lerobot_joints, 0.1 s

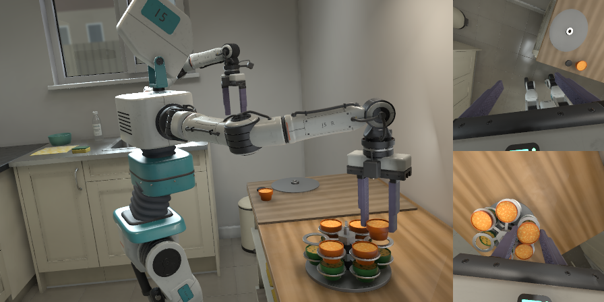R joints 73 87 -63 50 83 -97 -56, 315 -746 983, 0 0 -100, 33 -94 1, 53. L joints 126 27 -99 91 -58 97 -116, 428 103 1166, 0 0 -100, 0 -100 0, 128. Torso joints 385. Base. Camera -367 -1338 1373, 44 87 -22, 88 -47 -8
{"right_j1.pos": 73.0, "right_j2.pos": 86.5, "right_j3.pos": -62.8, "right_j4.pos": 50.3, "right_j5.pos": 82.6, "right_j6.pos": -96.8, "right_j7.pos": -56.5, "right_grip.pos": 42, "left_j1.pos": 126.0, "left_j2.pos": 26.6, "left_j3.pos": -98.6, "left_j4.pos": 91.0, "left_j5.pos": -57.9, "left_j6.pos": 97.5, "left_j7.pos": -115.9, "left_grip.pos": 100, "t1.pos": 384.5, "forward.pos": 0.0, "left.pos": 0.0, "turn_left.pos": 0.0}

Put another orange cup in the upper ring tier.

{"right_j1.pos": 70.4, "right_j2.pos": 86.8, "right_j3.pos": -64.0, "right_j4.pos": 50.7, "right_j5.pos": 85.1, "right_j6.pos": -93.9, "right_j7.pos": -56.0, "right_grip.pos": 39, "left_j1.pos": 126.0, "left_j2.pos": 26.6, "left_j3.pos": -98.6, "left_j4.pos": 91.0, "left_j5.pos": -57.9, "left_j6.pos": 97.5, "left_j7.pos": -115.9, "left_grip.pos": 100, "t1.pos": 384.6, "forward.pos": 0.0, "left.pos": 0.0, "turn_left.pos": 0.0}
